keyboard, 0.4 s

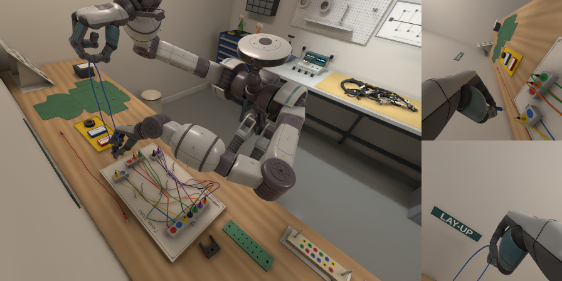R -310 229 538, -30 90 -31, -61 -43 -66, 0, tips 24 50 134, 28 65 135, 9 56 78. L -329 604 545, -51 78 -37, 72 15 -67, 0, tips 20 -48 153, 25 -68 156, 9 -55 79. Base. Camera 777, 7 67 74, 99 -11 0

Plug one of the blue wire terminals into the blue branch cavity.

R> d6 f69 w1 L> d12 f53 w1 i2 j2
